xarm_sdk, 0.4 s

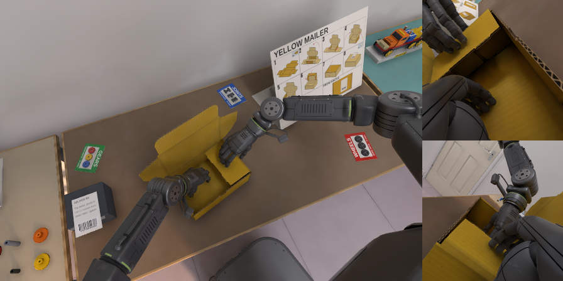R 455 -112 82, -5 31 -95, 3 95 31, 53, tips 13 7 105, 17 72 106, 3 73 105, -11 72 102, -23 73 92. L 467 24 14, -1 -1 -100, -20 98 0, 57, tips 12 -4 104, 18 -75 106, 4 -73 105, -11 -74 102, -23 -76 91. Base. Camera 245 107 793, 39 -25 -89, -58 -81 -3
right.set_servo_cartesian([455.4, -111.9, 82.3, 162.1, -3.1, 179.0])
right.set_gripper_position(556)
right.move_thumb(12.6, 7.4, 104.7)
right.move_index(17.4, 72.4, 105.9)
right.move_middle(3.2, 72.9, 105.2)
right.move_ring(-10.8, 71.8, 102.3)
right.move_little(-23.0, 73.5, 91.7)
left.set_servo_cartesian([466.9, 23.5, 14.4, -179.7, -0.6, -168.5])
left.set_gripper_position(601)
left.move_thumb(11.7, -4.4, 104.4)
left.move_index(17.8, -75.4, 105.7)
left.move_middle(3.5, -72.5, 104.6)
left.move_ring(-10.8, -74.0, 102.1)
left.move_little(-23.3, -76.0, 91.4)
base.move(0.0, 0.0, 0.0)

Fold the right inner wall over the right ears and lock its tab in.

right.set_servo_cartesian([456.7, -107.9, 66.1, 174.0, -2.9, 178.4])
right.set_gripper_position(50)
right.move_thumb(14.8, 42.4, 96.0)
right.move_index(17.4, 54.5, 103.3)
right.move_middle(3.2, 61.5, 103.4)
right.move_ring(-10.7, 66.5, 102.3)
right.move_little(-22.9, 68.2, 91.7)
left.set_servo_cartesian([465.7, 24.8, 4.7, -179.9, -0.9, -168.5])
left.set_gripper_position(594)
left.move_thumb(13.6, -5.2, 104.7)
left.move_index(18.4, -75.1, 105.4)
left.move_middle(3.5, -73.5, 105.6)
left.move_ring(-10.9, -74.1, 102.0)
left.move_little(-23.6, -75.9, 91.5)
